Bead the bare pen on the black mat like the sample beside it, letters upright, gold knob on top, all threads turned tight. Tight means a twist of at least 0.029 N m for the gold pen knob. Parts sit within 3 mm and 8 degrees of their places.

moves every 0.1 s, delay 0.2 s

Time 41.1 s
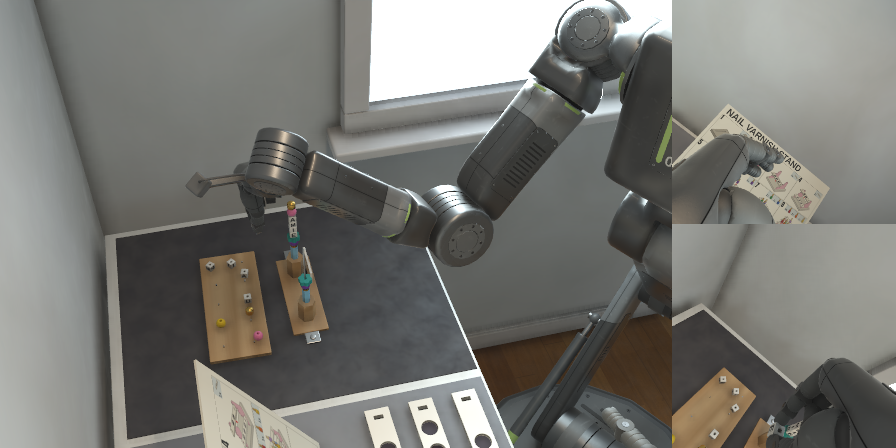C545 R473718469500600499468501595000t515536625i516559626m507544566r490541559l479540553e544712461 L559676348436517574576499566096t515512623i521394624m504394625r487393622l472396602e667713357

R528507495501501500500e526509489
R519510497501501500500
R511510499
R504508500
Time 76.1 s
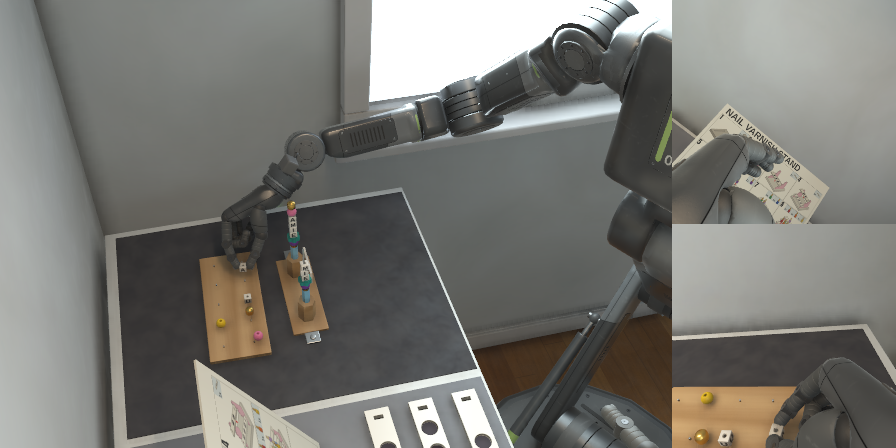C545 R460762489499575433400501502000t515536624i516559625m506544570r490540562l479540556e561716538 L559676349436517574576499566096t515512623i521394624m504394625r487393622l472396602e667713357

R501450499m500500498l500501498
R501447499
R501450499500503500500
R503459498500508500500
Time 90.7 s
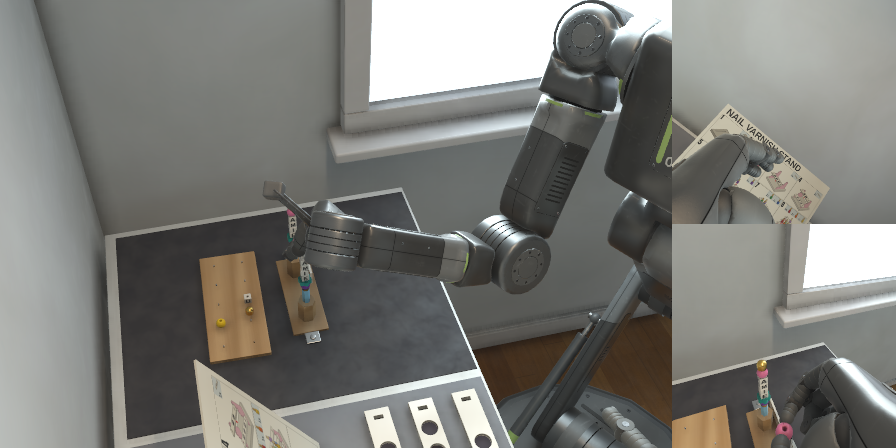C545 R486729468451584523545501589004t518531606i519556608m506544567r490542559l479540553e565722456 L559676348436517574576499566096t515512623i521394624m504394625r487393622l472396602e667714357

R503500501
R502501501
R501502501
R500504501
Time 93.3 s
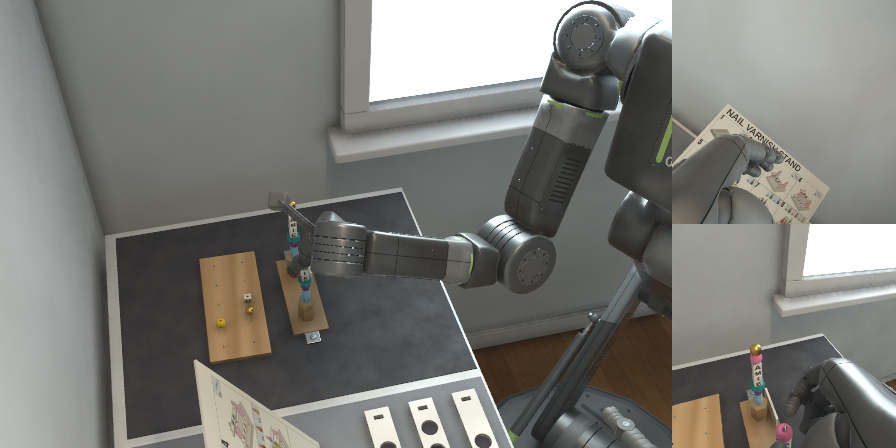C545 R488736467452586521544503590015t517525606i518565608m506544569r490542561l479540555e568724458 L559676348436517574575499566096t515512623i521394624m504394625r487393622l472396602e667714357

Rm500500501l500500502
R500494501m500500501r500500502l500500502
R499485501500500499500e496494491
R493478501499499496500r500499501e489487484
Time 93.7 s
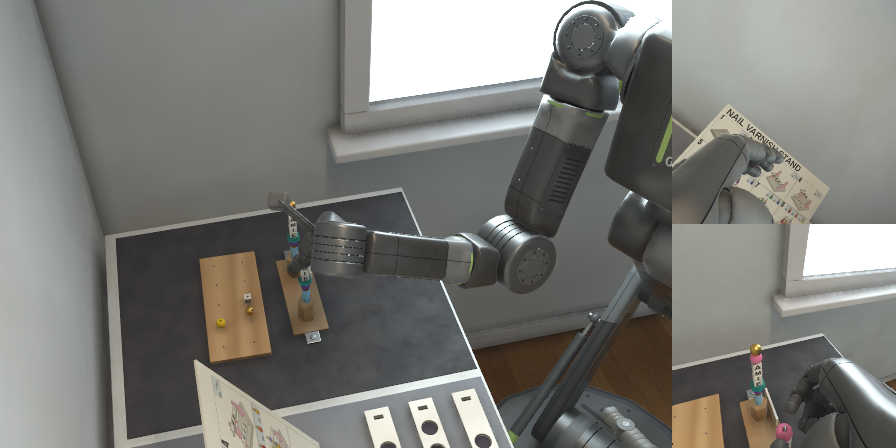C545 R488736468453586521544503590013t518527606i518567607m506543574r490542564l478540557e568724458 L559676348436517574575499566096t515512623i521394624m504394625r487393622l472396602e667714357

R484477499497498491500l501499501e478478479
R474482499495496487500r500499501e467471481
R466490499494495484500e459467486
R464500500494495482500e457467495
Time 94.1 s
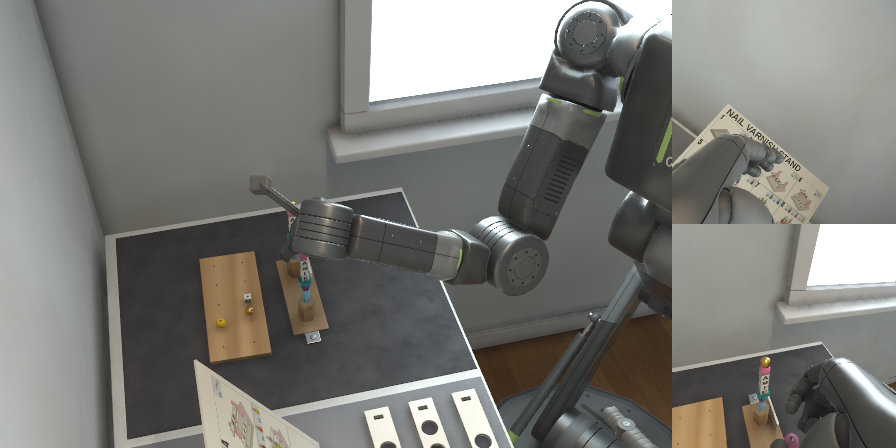C545 R484728467460590517543501590013t518527606i518567607m506544574r490541565l479540559e563719452 L559676348435517574575499566096t515512623i521394624m504394625r487393622l472396602e667714357

R464508499494495482500
R470515499493495483500
R479524500493495484500
R488533501494496487500
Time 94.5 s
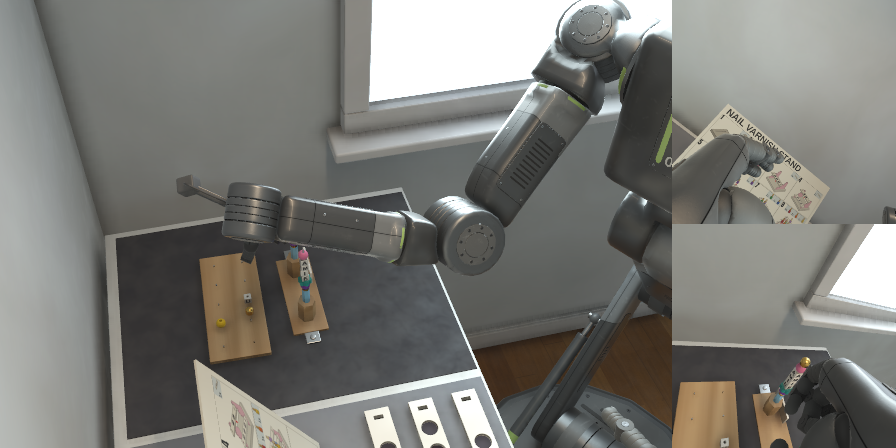C545 R470729466483598508536499593013t518527606i518567607m506544574r490541566l479539559e546705449 L559676348435517574575499566096t515512623i521394624m504394625r487393622l472396602e667714357

R495542501497497492500
R499547500498499496500
R501548500
R501543500
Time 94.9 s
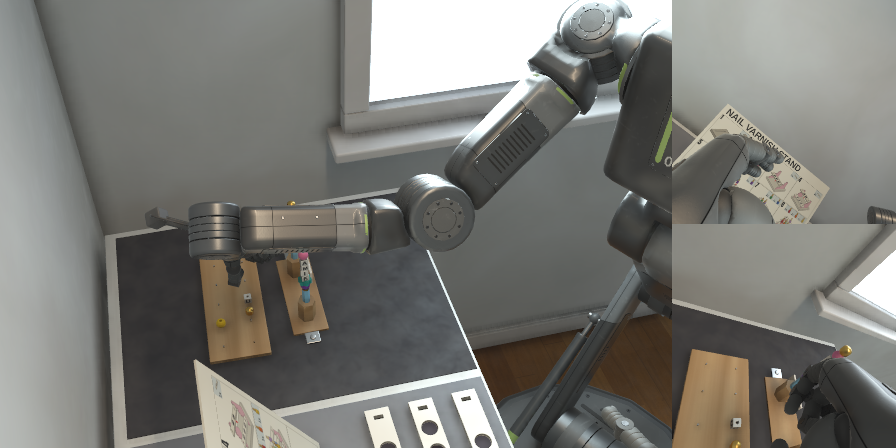C545 R465745465500600501531499595013t518527606i518567607m506544574r490541566l479539559e536698454 L559676348435517574575499566096t515512623i521394624m504394625r487393622l472396602e667714357

R501537501
R501528501
R501520501
R501511500
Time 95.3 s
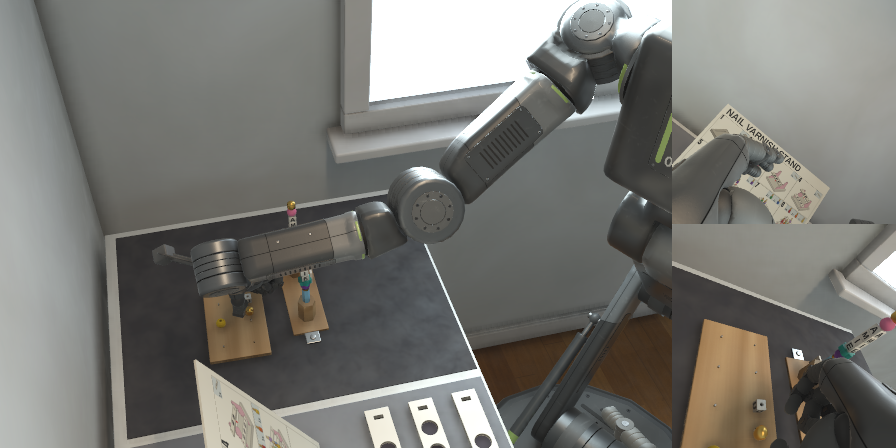C545 R466762465501600500532500595013t518527606i518567607m506544574r490541566l479539559e533699458 L559676348436517574575499566096t515512623i521394624m504394625r487393622l472396602e667714357

R501504500
hold
hold
hold
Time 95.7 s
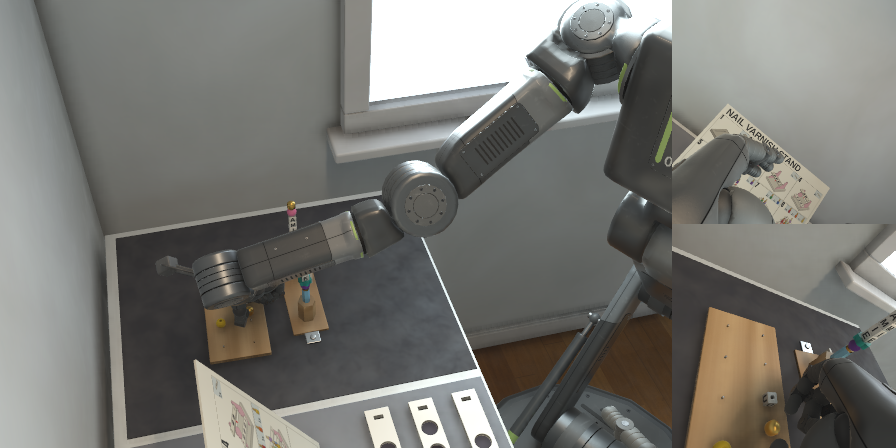C545 R466767465500600500532500595013t518527606i518567607m506544574r490541566l479539559e531698461 L559676348436517574575499566096t515512623i521394624m504394625r487393622l472396602e667714357

hold
R499499502500499500500
R498501504
R499505503
R501510501
R501510501
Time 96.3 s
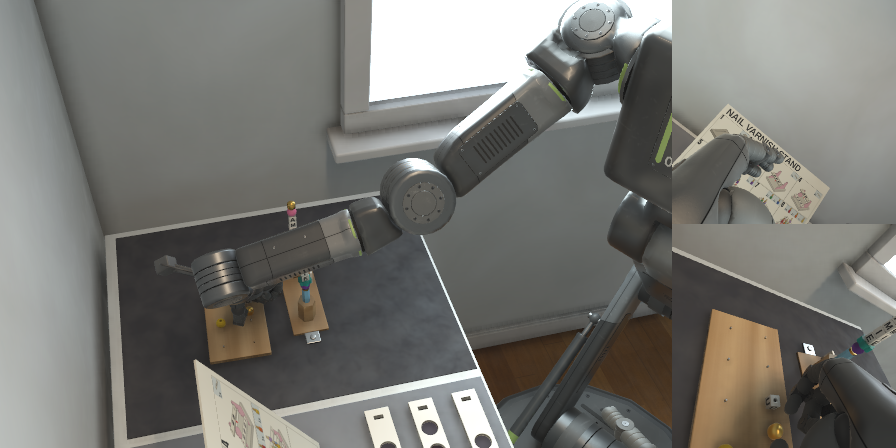C545 R465767466500600500531500595013t518527606i518567607m506544574r490541566l479539559e530697461 L559676348436517574575499566096t515512623i521394624m504394625r487393622l472396602e667714357

R501506501
R501502500
R501500501
hold
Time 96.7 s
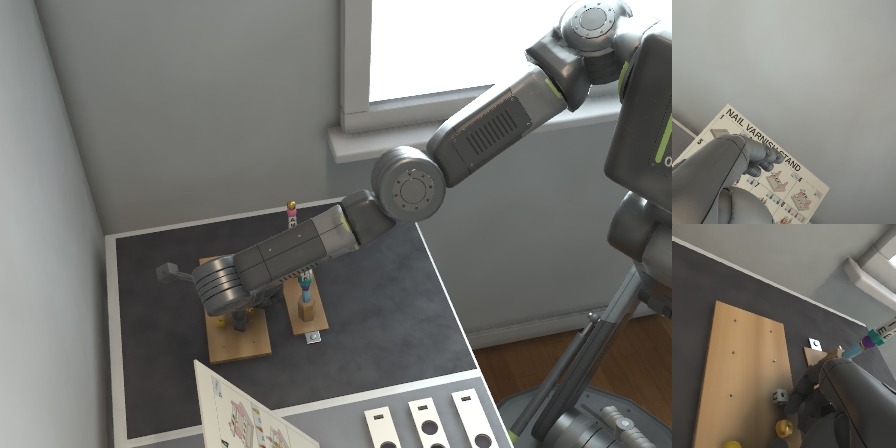C545 R465771466500600500531500595013t518527606i518567607m506544574r490541566l479539559e527694464 L559676348436517574575499566096t515512623i521394624m504394625r487393622l472396602e667714357

hold
Rt500503500i500498501
Rt500505500i500495500
Ri500495500
Ri501495500
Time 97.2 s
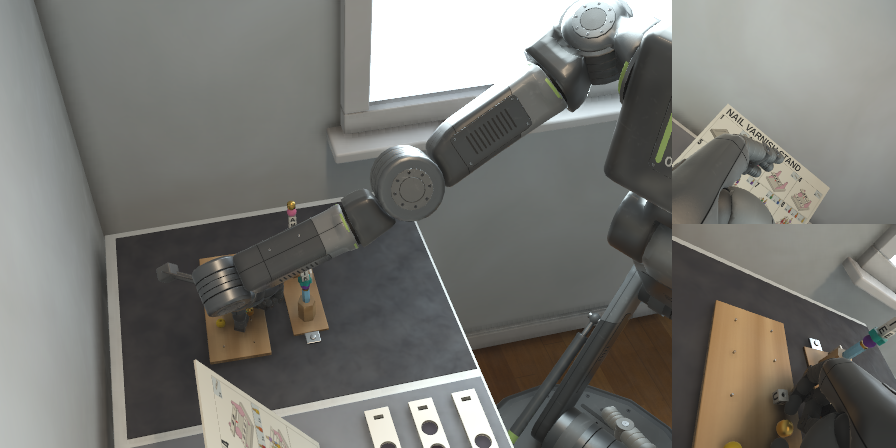C545 R465771466500600500531500595011t518529606i518566608m506544574r490541566l479539559e527694464 L559676348436517574575499566096t515512623i521394624m504394625r487393622l472396602e667714357

Ri501495500
Rt500501500i501495500
Rt500502500i500495500
Rt500500499i500499499
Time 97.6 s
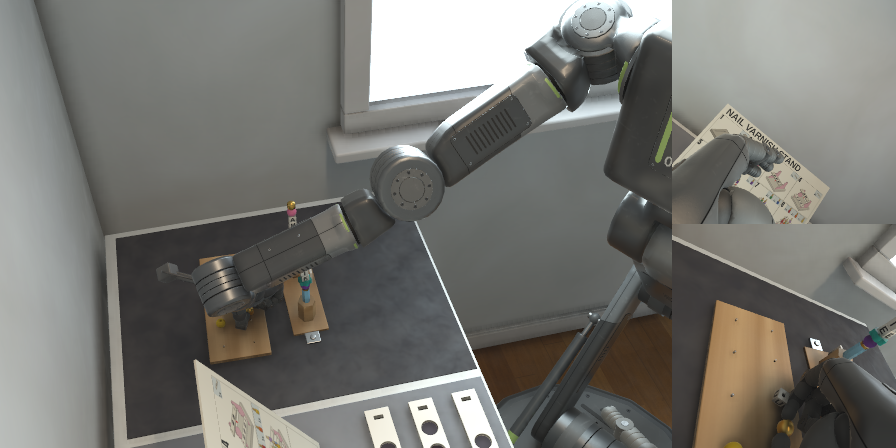C545 R465771466500600500531500595004t518532606i519559608m506544574r490541566l479539559e527694464 L559676348436517574576499566096t515512623i521394624m504394625r487393622l472396602e667714357

Rt500502498i500498498m500500498r500500498l500500498
R501499500m500500497r500500497
R501498500t500503499i500497499m500500497r500500497l500500497
R500492501m500500497r500500497
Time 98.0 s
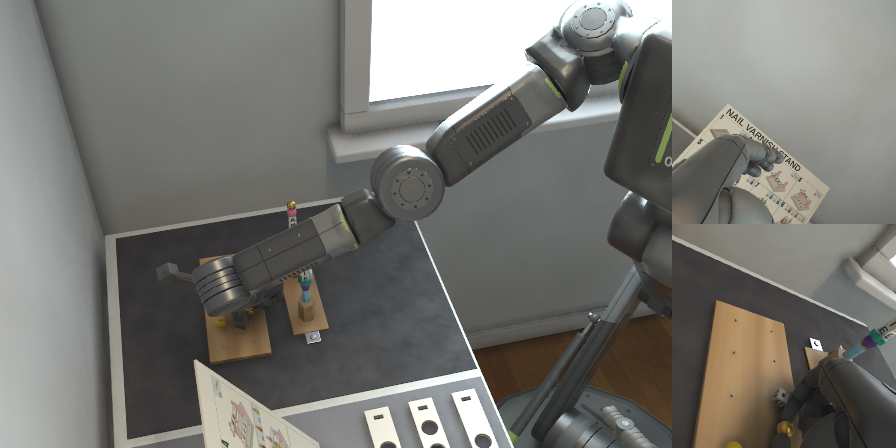C545 R465771466500600500531500595003t517533606i518558607m506544573r490541565l479539558e527694464 L559676348436517574576499566096t515512623i521394624m504394625r487393622l472396602e667714357

R501485501m500500497r500500497l501501498
R502476500m500500497l501501498
R502468500
R501460500i501496498m500500498r500501498l500501499
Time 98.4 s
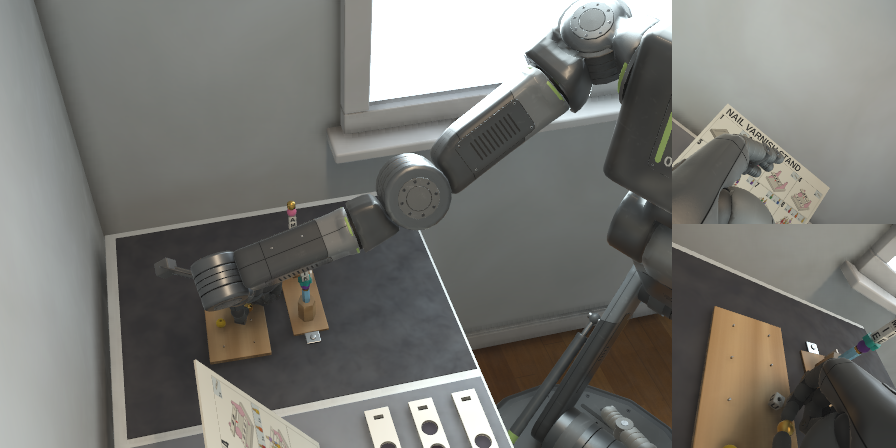C545 R465768466500600500531500595003t517534606i518558608m507544569r490540561l479540555e529696462 L559676348436517574576499566096t515512623i521394624m504394625r487393622l472396602e667714357

R501454501
R501449501
R501447501501499500500e503493487
R501455500500496500500e504494489
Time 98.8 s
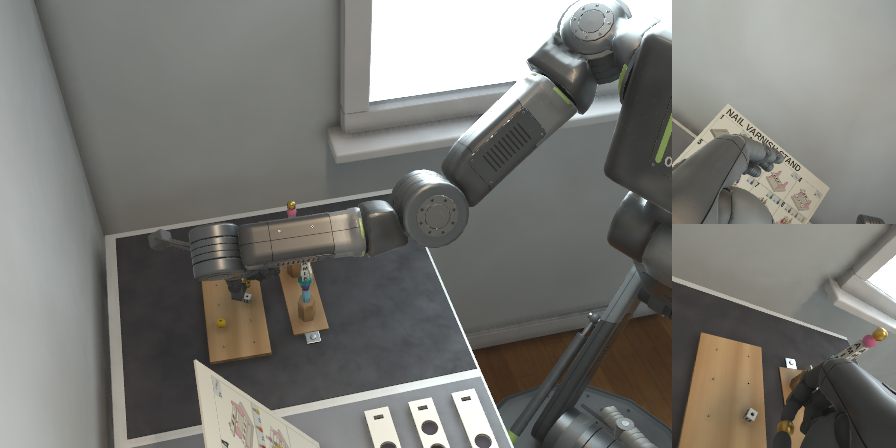C545 R465751466500600500531500595002t517534606i519558608m507544567r490541559l479541554e534700457 L559676348436517574576499566096t515512623i521394624m504394625r487393622l472396602e667714357

R502464500500491500500
R503473501500486500500
R505480502501483500500
R508484501500481500500
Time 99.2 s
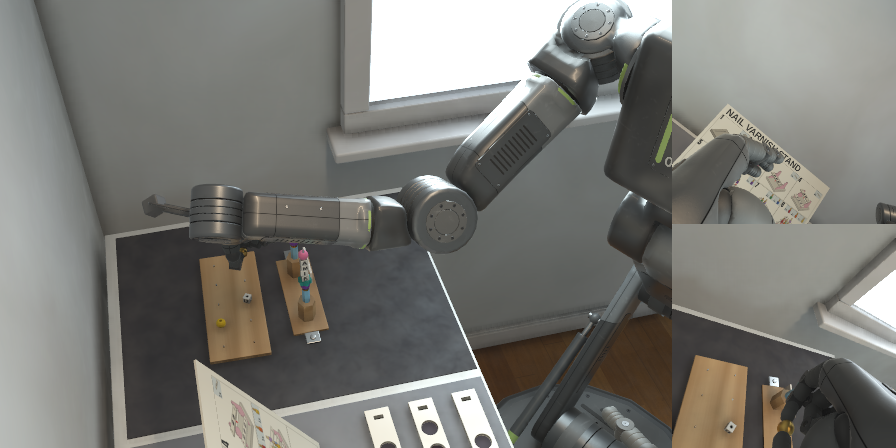C545 R465734466500600500522500597002t517534606i519558608m507544567r490541559l479541554e536698453 L559676348436517574576499566096t515512623i521394624m504394625r487393622l472396602e667714357

R510485501500480500500
R512487501500480500500
R514490501501481500500
R515492501500481500500
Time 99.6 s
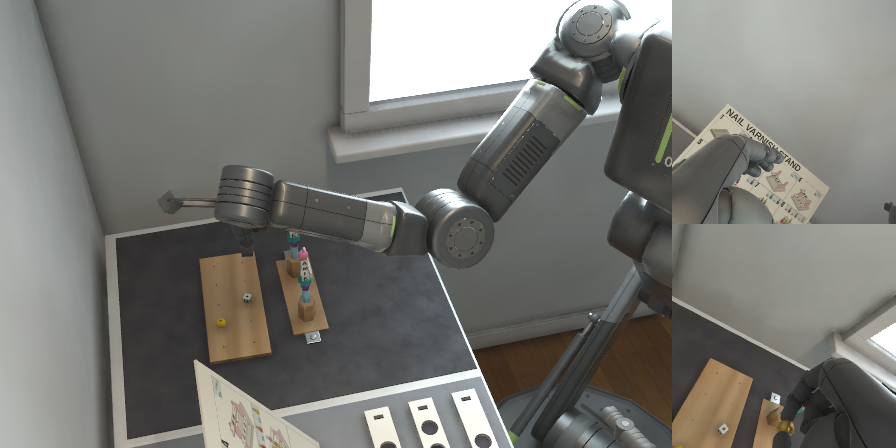C545 R468727466500600500495500600002t517534606i519558608m507544567r490541559l479541554e542705452 L559676348436517574576499566096t515512623i521394624m504394625r487393622l472396602e667714357

R516494501500481500500e518521510
R517496501500481500500e516522517
R518498501500481500500e517521517
R517499502500481500500e517518514
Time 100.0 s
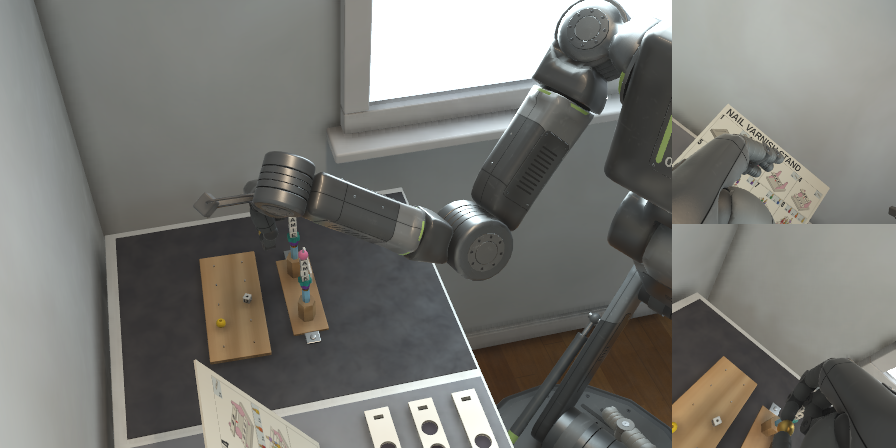C545 R475724467500600500468500595002t517534606i519558608m507544567r490541559l479541554e550713454 L559676348436517574576499566096t515512623i521394624m504394625r487393622l472396602e667714357

R517500501500481500500e516518516
R517500501500481500500e515516517
R517501501500481500500
R516503501500481500500
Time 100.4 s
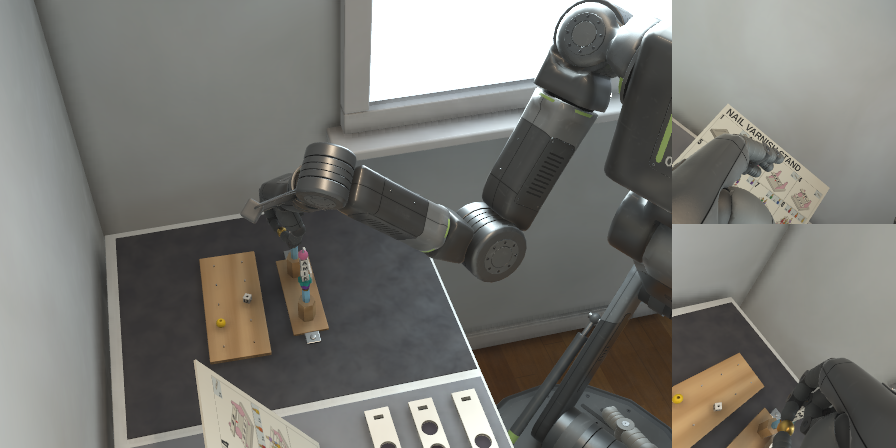C545 R482724467499600500443499582002t517534606i519558608m507544567r490541559l479541554e557721461 L559676348436517574576499566096t515512623i521394624m504394625r487393622l472396602e667714357

R515507501499482500500
R510509501499488500500e513510514
R505509501500490499500e507509517
R501506501500476499500e505509525
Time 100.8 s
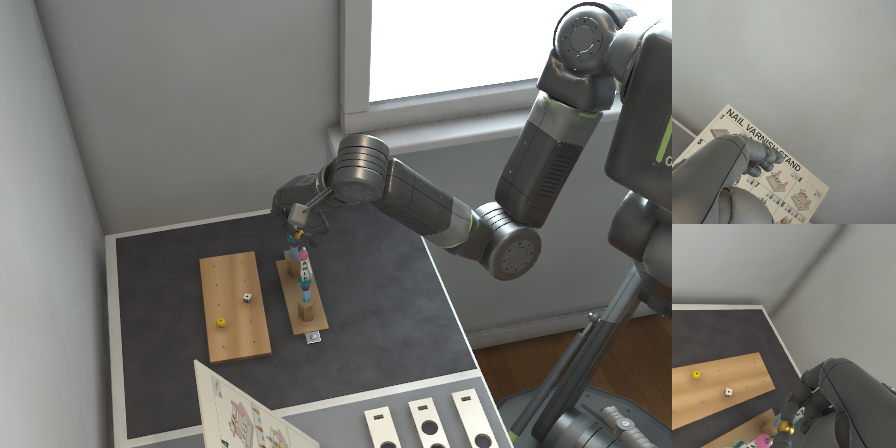C545 R488726467499600500424500565002t517534606i519558608m507544567r490541559l479541554e565727467 L559676348436517574576499566096t515512623i521394624m504394625r487393622l472396602e667713357

R499502502500459500500e505510534
R499500502499449500500
R499499502499446500500
R499498501499447500500
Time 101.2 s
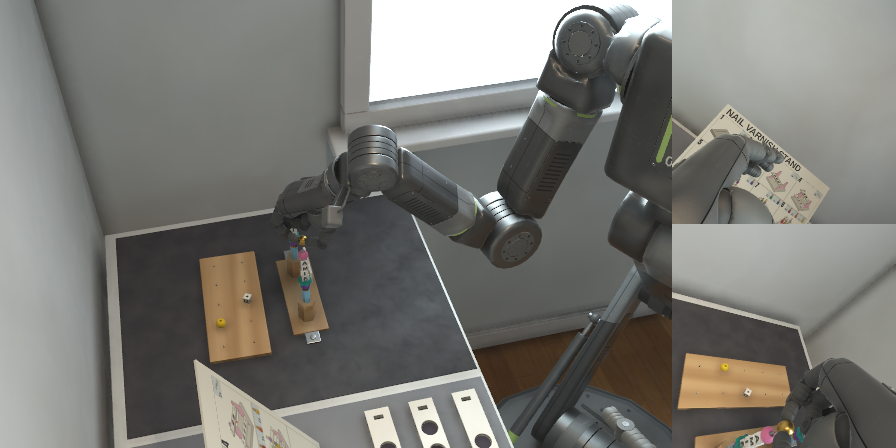C545 R488729467500600500404500528002t517534606i519558608m507544567r490541559l479541554e567731477 L559676348436517574576499566096t515512623i521394624m504394625r487393622l472396602e667713357

R499498500499446501500
R499499499499447500500
R499499500499447500500
R499499500499446500500e472484538
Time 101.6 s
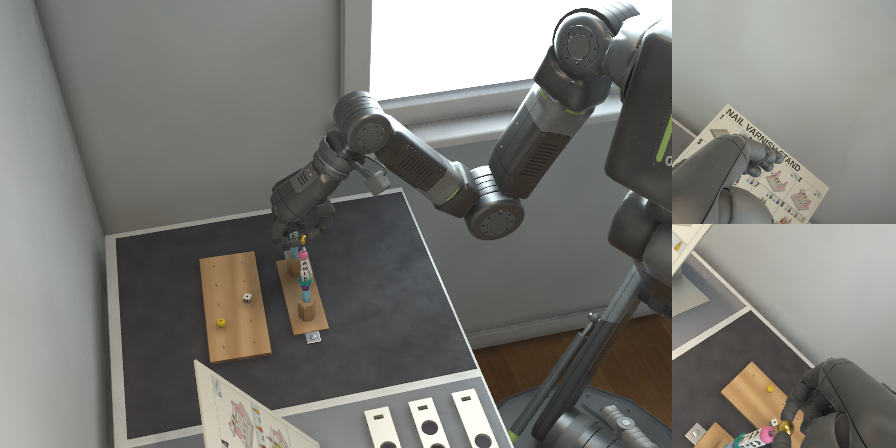C545 R488729467500600500411500454002t517534606i519558608m507544567r490541559l479541554e564732493 L559676348436517574576499566096t515512623i521394624m504394625r487393622l472396602e667713357

R499499499499446500500e467474553
R500499499499446500500e462461563
R501499500499447499500e460454553
R501499500499447499500e459451534
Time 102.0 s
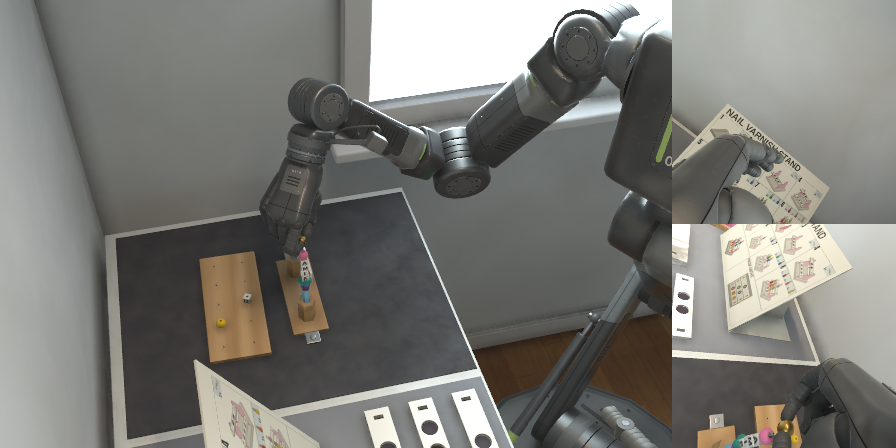C545 R487729466500600501469501405002t517534606i519558608m507544567r490541559l479541554e553725510 L559676348436517574575499566096t515512623i521394624m504394625r487393622l472396602e667714357

R500498499499447499500e458447521
R500498499499447500500e458446509
R500498500500449500500t501501500e462451496
R501498501500456500500e470462488
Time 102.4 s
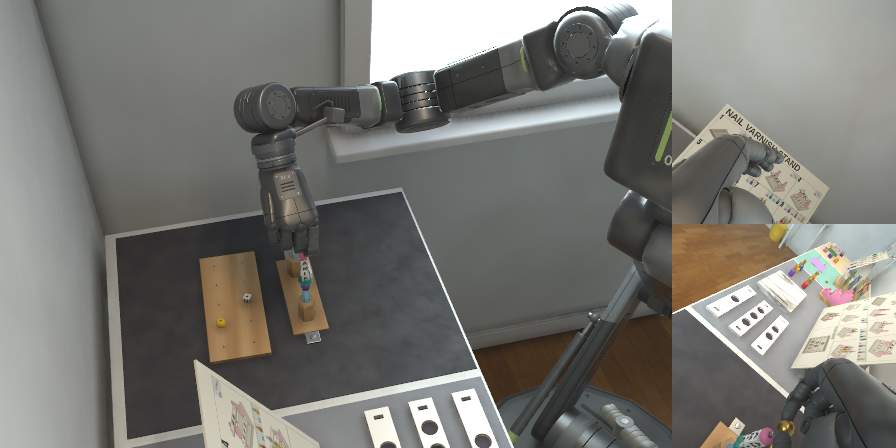C545 R488729466500600500543500410002t517534606i519558608m507544567r490541559l479541554e536705526 L559676349435518574575499566096t515512623i521394624m504394625r487393622l472396602e667713357

R501498501500466499500e479473486
R501499501499480499500
hold
R502499501500499501500
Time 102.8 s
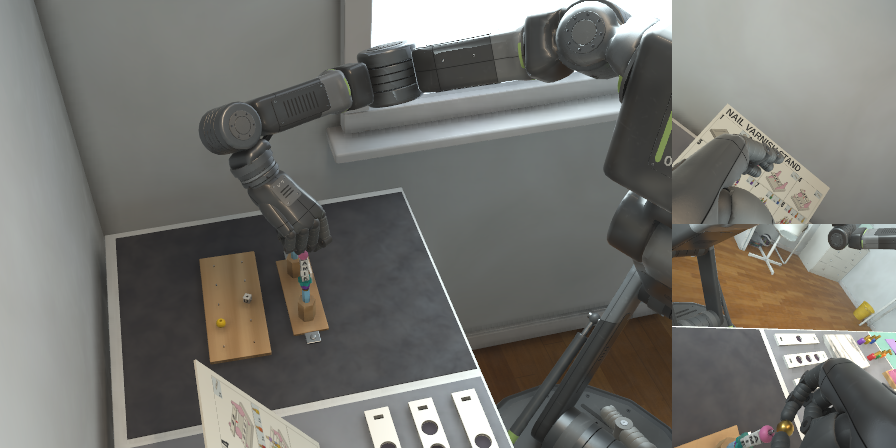C545 R488729466501600501585500448003t518533607i519558608m507544567r490541559l479541554e524689523 L559676348436517574575499566096t515512623i521394624m504394625r487393622l472396602e667713357

hold
R501498500
hold
R501500499e499497501
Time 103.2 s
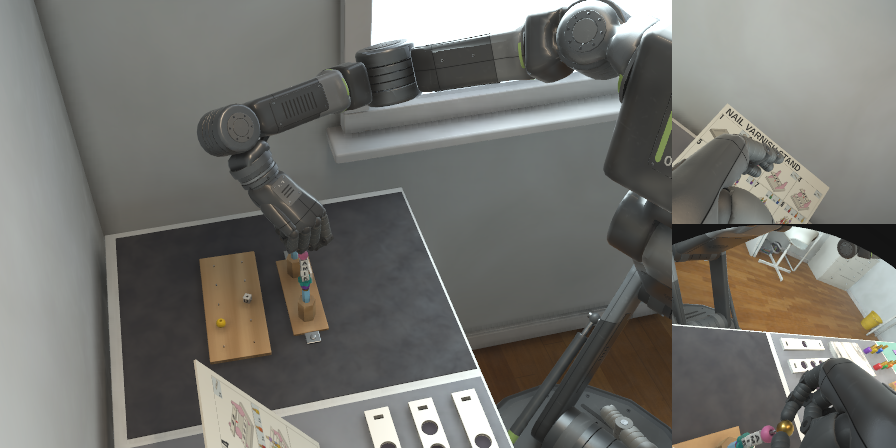C545 R488729466500600500587500450003t518533607i519558608m507544567r490541559l479541554e523688523 L559676349436517574576499566096t515512623i521394624m504394625r487393622l472396602e667714357

R502502499e499496502
R502502500e499495503
R502502500e499496502
R502501500e499498501
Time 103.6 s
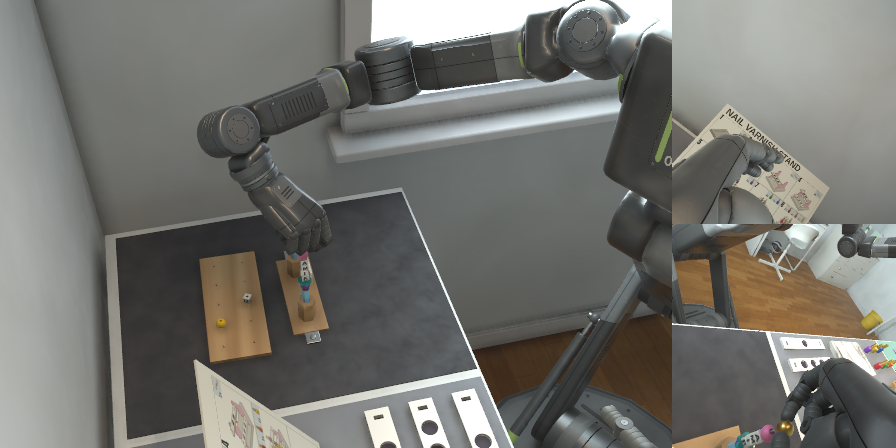C545 R488729466500600500587500450003t518533607i519558608m507544567r490541559l479541554e522687523 L559676348436517574575499566096t515512623i521394624m504394625r487393622l472396602e667713357

hold
R502500499
R502502500
R501503500
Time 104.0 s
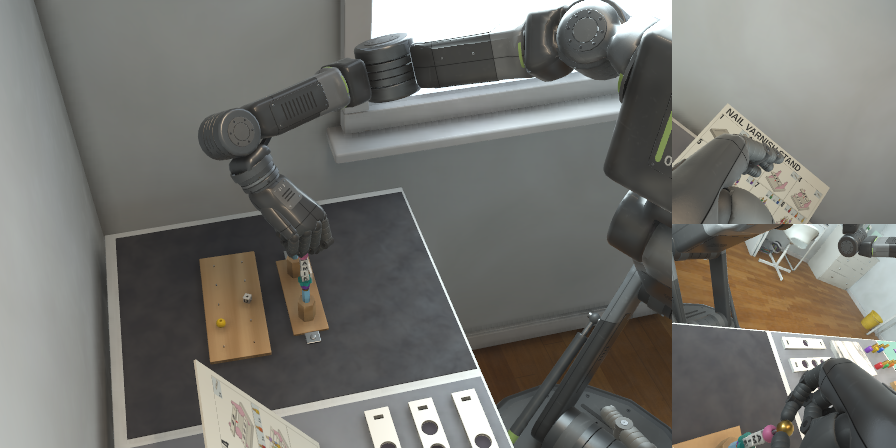C545 R488730466500600500587500450003t518533607i519558608m507544567r490541559l479541554e522686523 L559676349436517574575499566096t515512623i521394624m504394625r487393622l472396602e667714357

R501503500
R501502500
R502502500
hold
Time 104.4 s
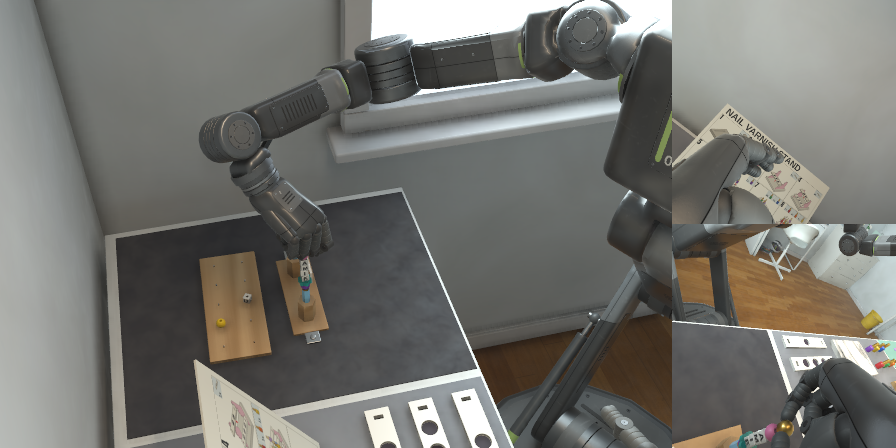C545 R488732466500600500586500450003t518533607i519558608m507544567r490541559l479541554e522686523 L559676349436517574576499566096t515512623i521394624m504394625r487393622l472396602e667713357

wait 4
R501499499
hold
hold
hold
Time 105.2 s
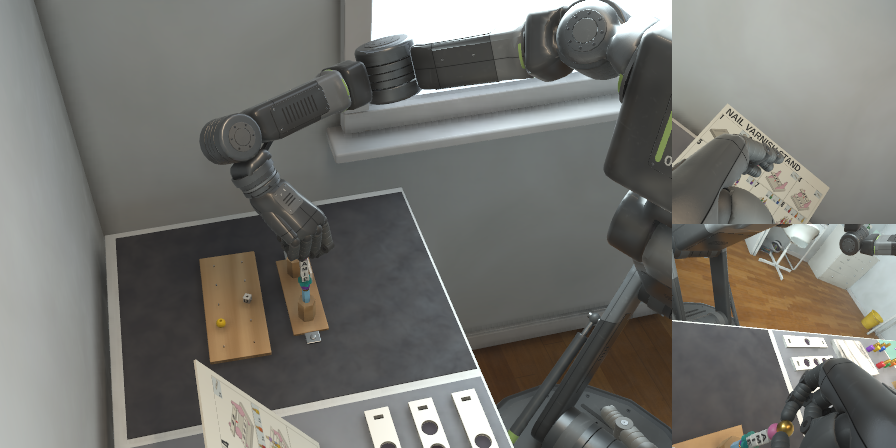C545 R488732466500600500586500450003t518533607i519558608m507544567r490541559l479541554e523687523 L559676349436517574575499566096t515512623i521394624m504394625r487393622l472396602e667713357

R501498500500513500500
R501498500500528500500
R500499501500543500500
R500499501500552500500
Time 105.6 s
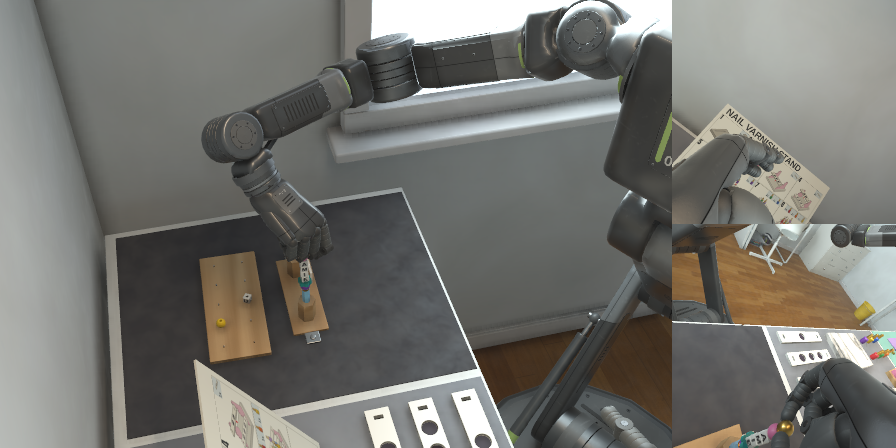C545 R488732465500600500580500440003t518533607i519558608m507544567r490541559l479541554e523687525 L559676348436517574575499566096t515512623i521394624m504394625r487393622l472396602e667713357

R499499502500557500500e520464550
R499499501500556501500t499502499
R500498500500547501500
R500498499499536501500
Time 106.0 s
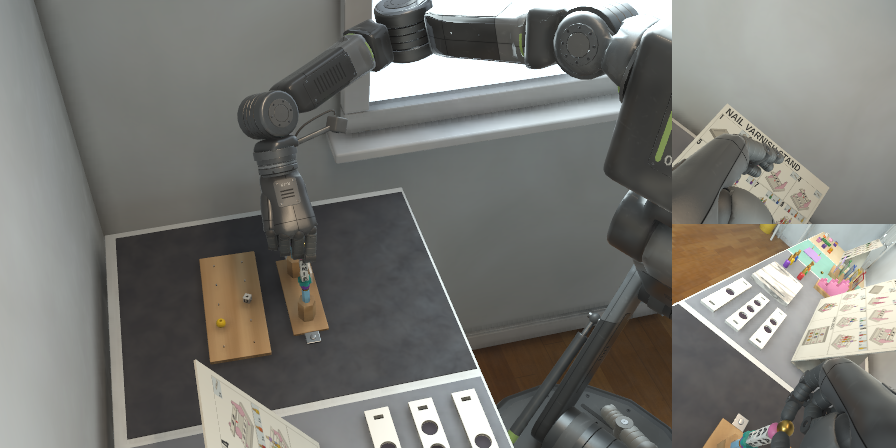C545 R487733466501600501519501402003t518533607i519558608m507544567r490541559l479541554e530679542 L559676349436517574576499566096t515512623i521394624m504394625r487393622l472396602e667713357

R499499499499531501500
R500499500500530500500
R501499500500529500500
R501499500499527500500
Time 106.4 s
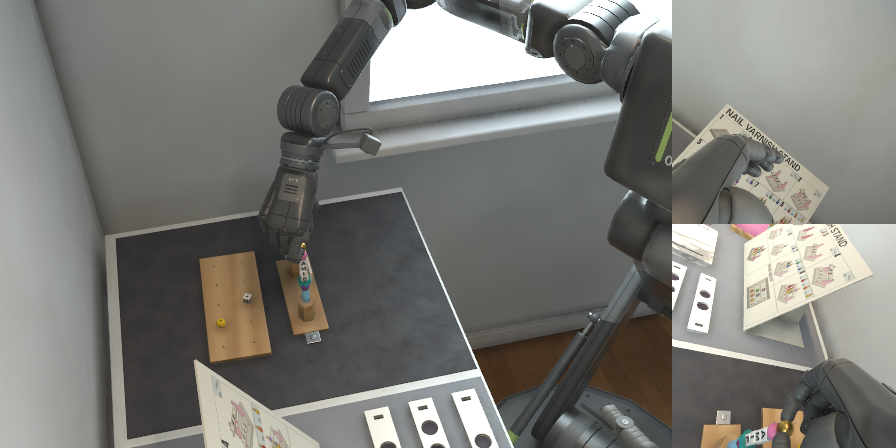C545 R487732466500600501466500406003t518533607i519558608m507544567r490541559l479541554e532658550 L559676349436517574575499566096t515512623i521394624m504394625r487393622l472396602e667714357

R501499500499527500500
R501499500500528500500
R500499500500534500500
R500499501500542501500
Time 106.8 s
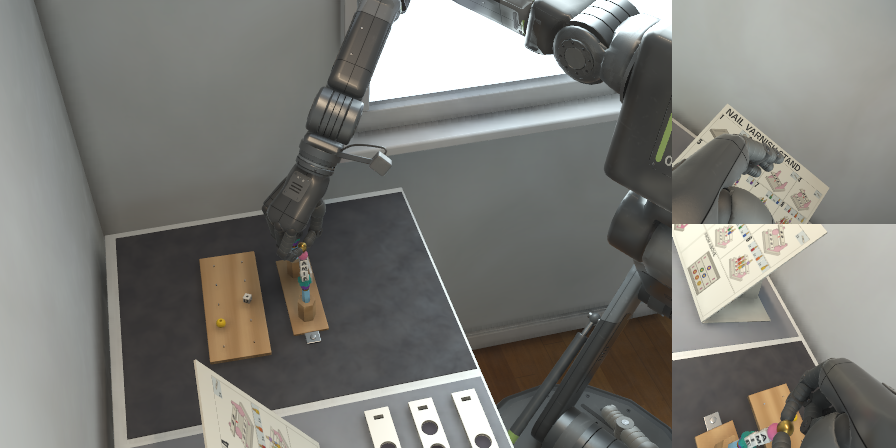C545 R487732466501600500434500425003t517533607i519558608m507544567r490541559l479541554e532650549 L559676349436517574575499566096t515512623i521394624m504394625r487393622l472396602e667713357

R500499502500547501500e499552493
R500498501500551501500
R500498500500554500500
R502499501500556500500
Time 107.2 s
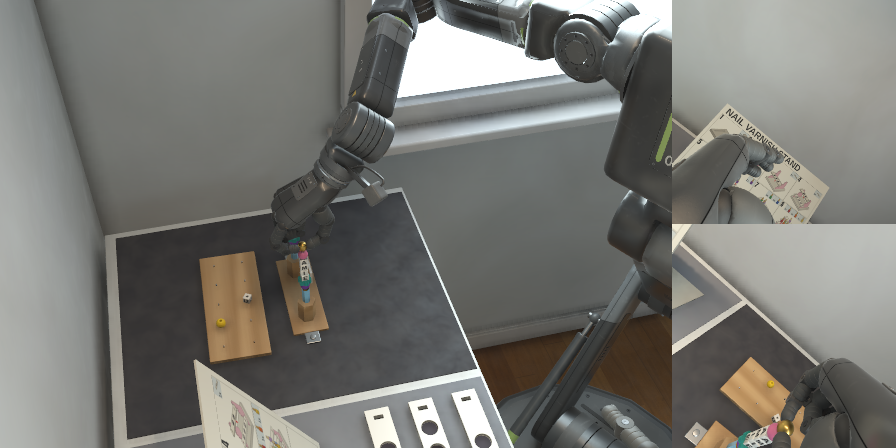C545 R487732467500600499403500476003t517533607i519558608m507544567r490541559l479541554e532664549 L559676349436517574576499566096t515512623i521394624m504394625r487393622l472396602e667714357

R502499501501551500500e493554452
R502499500501538499500
R502499500501527499500e492513473
R502499499501523500500e483486482
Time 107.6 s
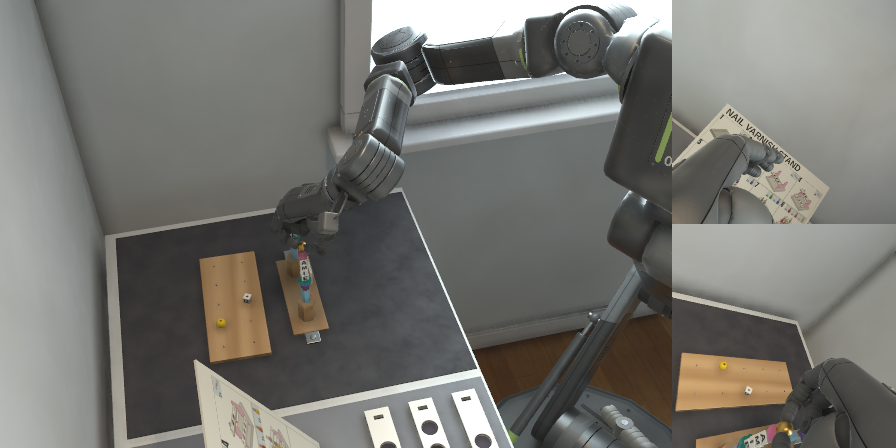C545 R488732467499600499412500547003t517533607i519558608m507544567r490541559l479541554e530691534 L559676348436517574575499566096t515512623i521394624m504394625r487393622l472396602e667714357

R502499500501522500500e475465487
R501499501500523499500e475458488
R502500501500526499500e478461485
R502499501500529500500e481465481
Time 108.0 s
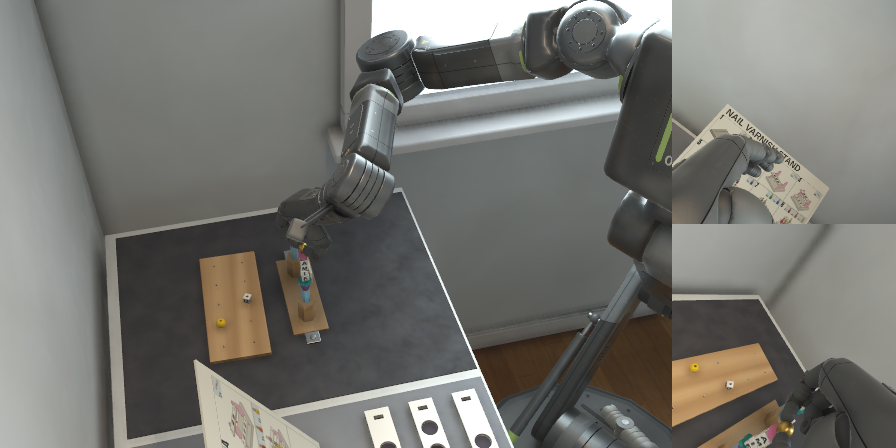C545 R488732467499600500432499574003t517533607i519558608m507544567r490541559l479541554e524687525 L559676348435517574575499566096t515512623i521394624m504394625r487393622l472396602e667713357

R502499501500530500500e485472481
R501499500500531500500e489479481
R501499500500532500500e491484480
R501499500500526500500
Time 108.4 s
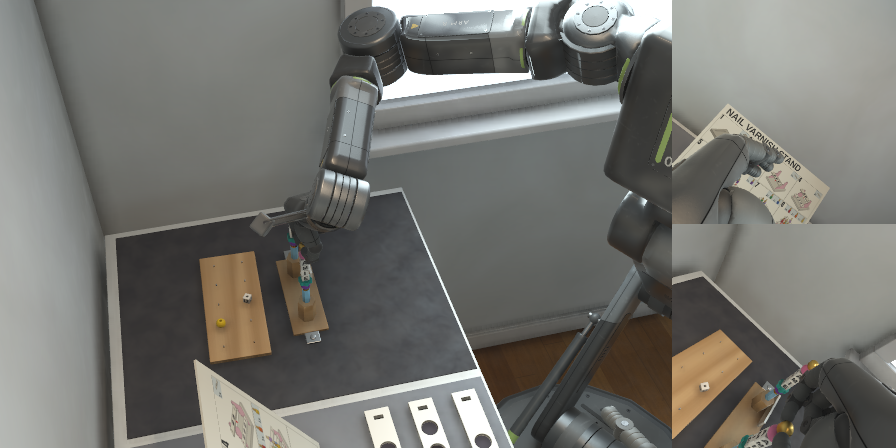C545 R488732467499600500468500595003t517533607i519558608m507544567r490541559l479541554e516673518 L559676348436517574575499566096t515512623i521394624m504394625r487393622l472396602e667714357

Re497495493
R502498500500503500500
R502498500500500500500
hold
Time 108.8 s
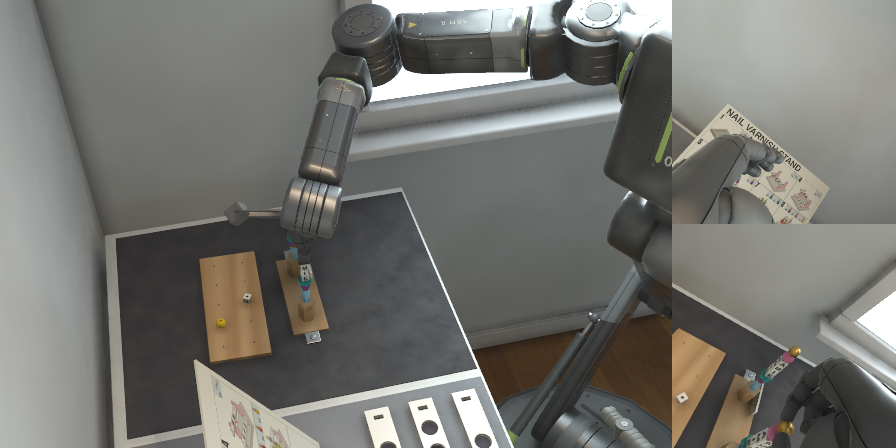C545 R488732467499600500496500600003t517533607i519558608m507544567r490541559l479541554e514669513 L559676348436517574575499566096t515512623i521394624m504394625r487393622l472396602e667714357

hold
R501499500t500501499i500498499
R501500500500499500500t500499500i500499500
Ri500501500
R501500500500497500500t500498500i500502500
R501500500500487500500t500498500i500503500
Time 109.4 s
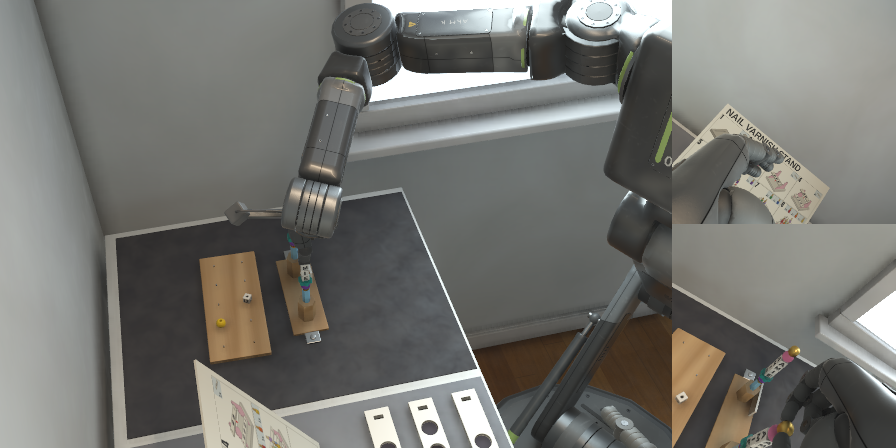C545 R489733467500600500496500600003t517533607i518558608m507544567r490541559l479541554e513668512 L559676348436517574575499566096t515512623i521394624m504394625r487393622l472396602e667714357

R501500500500475500500t500497501i500503500
R501499501499462500500t500496500i499506500m500500503r500500502l500500502
R501498501499452500500t500498500m500500505r500498503
R500498502500447500500t500499499m500500506r500498503
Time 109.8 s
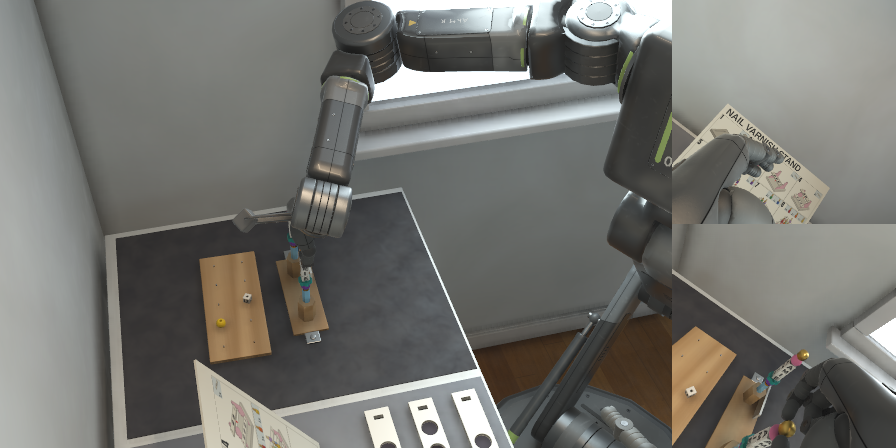C545 R488733467500600501478499598007t517530607i518561608m507544567r490541559l479541554e514668514 L559676348436517574576499566096t515512623i521394624m504394625r487393622l472396602e667714357

R500499501500446500500r500499503l500500502
R500499501500446500500m500500502
R500499500499446500500m500500501r500500502
R500499500499446500500r500500502l500499501
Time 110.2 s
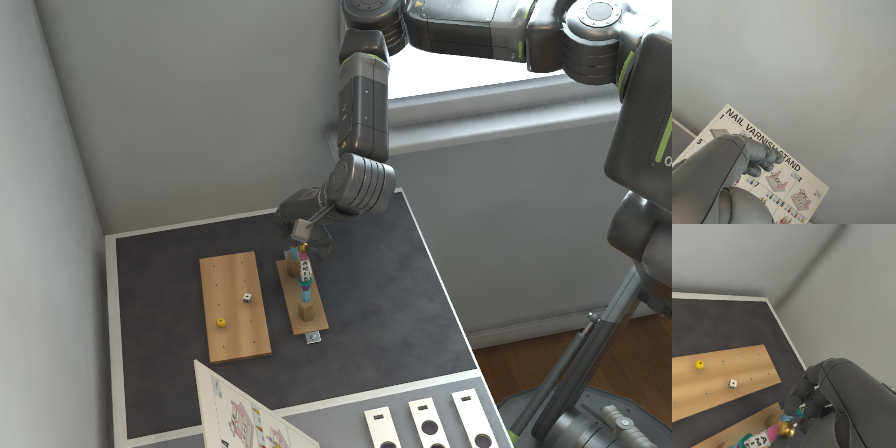C545 R488733467500600500419500558012t517528606i518566608m507543573r490539563l478541556e518664528 L559676348436517574576499566096t515512623i521394624m504394625r487393622l472396602e667714357

R500499500499446500500m500500501r500501502l501498502
R500498499499450500500
R500499499499453500500
R499499499499459500500l500500501
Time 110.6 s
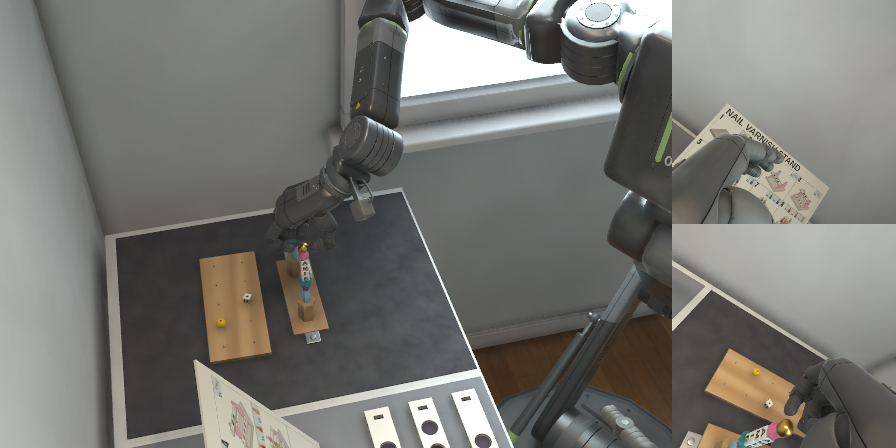C545 R488733467501600500401501485012t517528606i517566608m507543574r490540565l478540558e528659545 L559676349436517574576499566096t515512623i521394624m504394625r487393622l472396602e667714357

R499499499499465500500
R499499499499469500500
R499499499500470500500
R499498499500470500500
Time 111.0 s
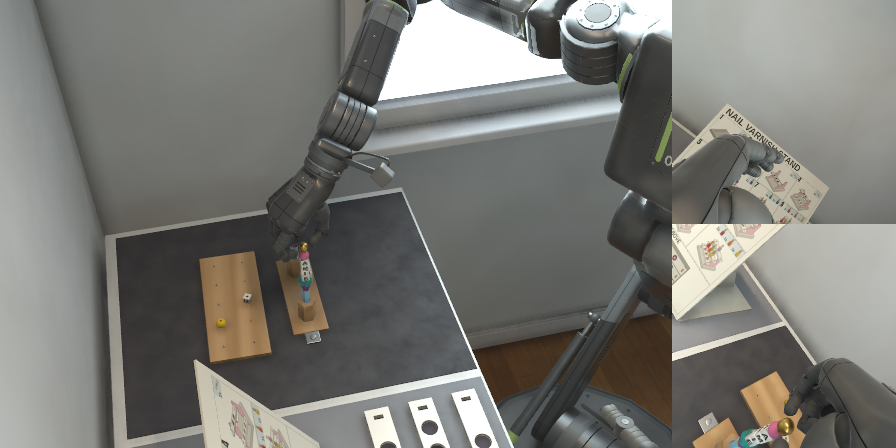C545 R488733467501600500427501431012t517528606i517566608m507543574r490540566l479539560e533656551 L559676349436517574576499566096t515512623i521394624m504394625r487393622l472396602e667714357

R500498499500470500500
R501499499499470500500
R501499498499467500500
R502499498500461500500
